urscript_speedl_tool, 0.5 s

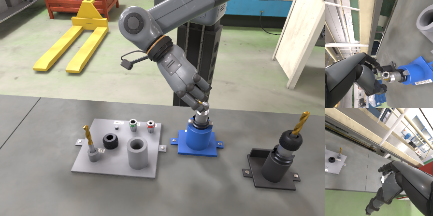R -332 175 711, 0 100 0, -50 0 -87, 96, tips 17 -13 122, 29 106 124, 6 107 125, -18 107 121. L 97 340 438, 68 71 20, -28 0 96, 27, tips 17 -16 124, 26 -76 125, 6 -44 75, -13 -40 67. Base. Camera 519, 1 65 76, 100 -2 0

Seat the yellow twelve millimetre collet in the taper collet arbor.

speedl(in_tool([0.000, 0.000, 0.000, 0.00, 0.00, 0.00]), a=5) # right
rq_move(0) # right
set_thumb([0.000, 0.000, 0.000]) # right
set_index([0.000, 0.000, 0.000]) # right
set_middle([0.000, 0.000, 0.000]) # right
set_ring([0.000, 0.000, 0.000]) # right
speedl(in_tool([0.019, 0.000, 0.020, 0.03, 0.00, 0.00]), a=5) # left
rq_move(182) # left
set_thumb([0.000, 0.000, 0.000]) # left
set_index([0.000, 0.000, 0.000]) # left
set_middle([0.000, 0.000, 0.000]) # left
set_ring([0.000, 0.000, 0.000]) # left
set_base([0.000, 0.000, 0.000])
